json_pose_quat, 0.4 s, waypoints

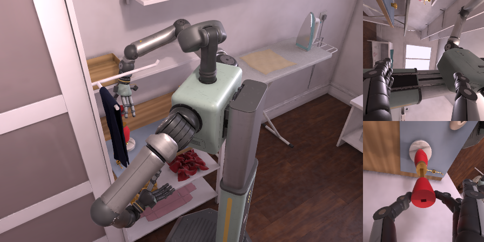R 571 -75 1008, 6 39 -92, -97 24 3, 39, tips 0 -30 144, 23 86 142, 0 27 146, -23 78 145. L 195 140 865, -32 -90 30, 19 25 95, 126, tips 0 76 145, 23 -74 147, 0 -74 147, -23 -74 147. Base. Camera -319 948 2004, 35 -69 -63, -90 -44 -2
{"right": {"position": [0.571, -0.075, 1.008], "rotation": [0.150, -0.602, 0.772, 0.138], "gripper": 0.039, "thumb": [0.000, -0.030, 0.144], "index": [0.023, 0.086, 0.142], "middle": [0.000, 0.027, 0.146], "ring": [-0.023, 0.078, 0.145]}, "left": {"position": [0.195, 0.140, 0.865], "rotation": [0.788, 0.585, -0.076, -0.174], "gripper": 0.126, "thumb": [0.000, 0.076, 0.145], "index": [0.023, -0.074, 0.147], "middle": [0.000, -0.074, 0.147], "ring": [-0.023, -0.074, 0.147]}, "base": [0.000, 0.000, 0.000]}

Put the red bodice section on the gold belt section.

{"right": {"position": [0.571, -0.074, 0.955], "rotation": [0.152, -0.595, 0.777, 0.137], "gripper": 0.025, "thumb": [0.000, -0.014, 0.140], "middle": [0.000, 0.003, 0.138], "ring": [-0.023, 0.077, 0.146]}, "left": {"position": [0.196, 0.139, 0.865], "rotation": [0.788, 0.586, -0.078, -0.174]}}
